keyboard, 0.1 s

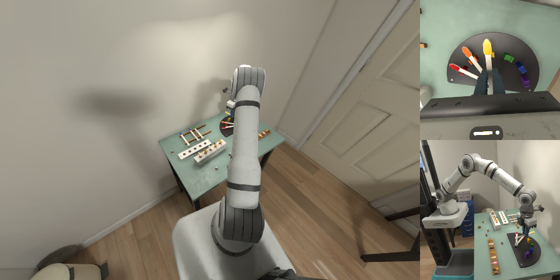R 153 627 766, -1 100 0, 66 1 75, 9. Camera 706, 0 76 65, 100 0 0

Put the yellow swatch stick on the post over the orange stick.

> d1 f5 x9
